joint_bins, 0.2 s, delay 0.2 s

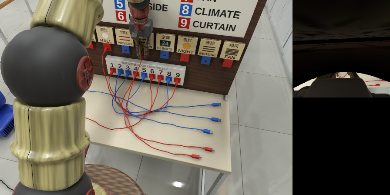R joints 1 32 23 72 -1 46 3, 749 -18 231, 12 -1 -99, -7 -100 0, 12. Torso joints 313. Camera -42 -175 820, 66 12 -74, 17 -99 -1

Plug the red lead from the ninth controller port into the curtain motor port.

128 129 128 126 128 127 128 0 128
